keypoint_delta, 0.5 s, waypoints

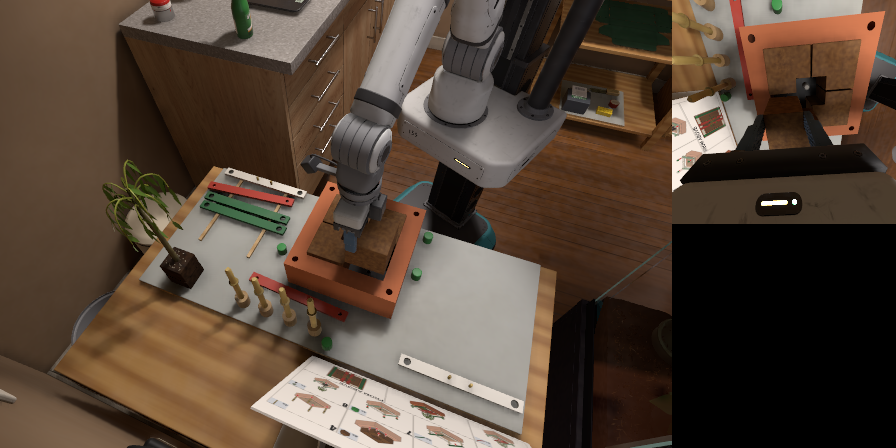R 30 601 403, 0 100 0, 37 0 93, 55. Camera 797, -1 82 57, 100 1 0

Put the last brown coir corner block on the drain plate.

R500518503503499506496500487
